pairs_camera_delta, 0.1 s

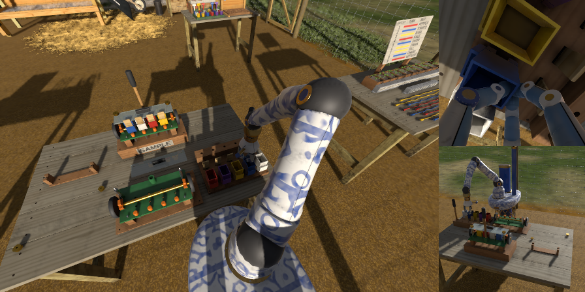R 136 61 857, 0 64 77, -35 -72 60, 0, tips 0 -9 146, 5 4 146, -5 4 146. Base. Camera 785, 0 -64 -77

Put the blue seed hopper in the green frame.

position x=-1 y=-8 z=-9 grip=+40 thumb thumb_x=+0 thumb_y=+29 thumb_z=-20 index index_x=-34 index_y=-20 index_z=-35 middle middle_x=+32 middle_y=-19 middle_z=-33 | base forward=+0 left=+0 turn_left=+0.0
